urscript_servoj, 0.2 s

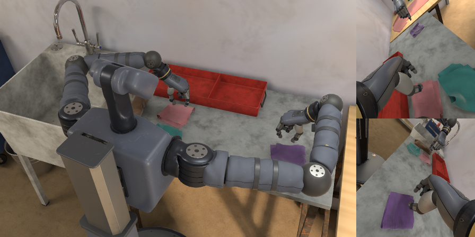R joints 80 75 -76 83 127 -89 -82, 466 -401 128, 0 6 -100, -2 100 6, 19, tips 15 23 124, 15 70 125, 7 44 74, -10 40 66, -22 39 60. L joints 88 44 -85 111 97 -58 -11, 470 55 129, 0 0 -100, -23 97 0, 21, tips 14 -22 124, 15 -72 125, 6 -44 74, -10 -40 66, -21 -39 59. Torso joints 606. Base. Camera -539 -555 1141, 62 38 -68, 48 -88 -6
servoj([1.4030, 1.3079, -1.3249, 1.4537, 2.2127, -1.5536, -1.4255]) # right
rq_move(205) # right
set_thumb([0.015, 0.023, 0.124]) # right
set_index([0.015, 0.070, 0.125]) # right
set_middle([0.007, 0.044, 0.074]) # right
set_ring([-0.010, 0.040, 0.066]) # right
set_little([-0.022, 0.039, 0.060]) # right
servoj([1.5374, 0.7622, -1.4758, 1.9374, 1.6927, -1.0073, -0.1973]) # left
rq_move(199) # left
set_thumb([0.014, -0.022, 0.124]) # left
set_index([0.015, -0.072, 0.125]) # left
set_middle([0.006, -0.044, 0.074]) # left
set_ring([-0.010, -0.040, 0.066]) # left
set_little([-0.021, -0.039, 0.059]) # left
set_torso([0.606])
set_base([0.000, 0.000, 0.0000])

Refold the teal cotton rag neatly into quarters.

servoj([1.4094, 1.3048, -1.3242, 1.4705, 2.1939, -1.5503, -1.4052]) # right
set_little([-0.021, 0.040, 0.059]) # right
servoj([1.5155, 0.8087, -1.4660, 1.9730, 1.7165, -1.0042, -0.2552]) # left
rq_move(196) # left
set_thumb([0.015, -0.021, 0.124]) # left
set_index([0.015, -0.073, 0.125]) # left
